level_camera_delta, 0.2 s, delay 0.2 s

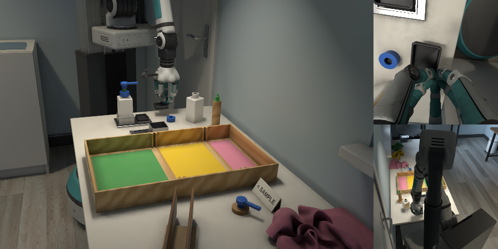R -69 490 1422, 0 100 0, 46 0 89, 5, tips 0 -14 146, 10 -3 148, 5 7 148, -6 7 148, -10 -3 148. Base. Camera 543, 1 39 92, 100 -3 0

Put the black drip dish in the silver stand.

R496477466499590501495t500507496i486504491m491488491r509488491l514505492
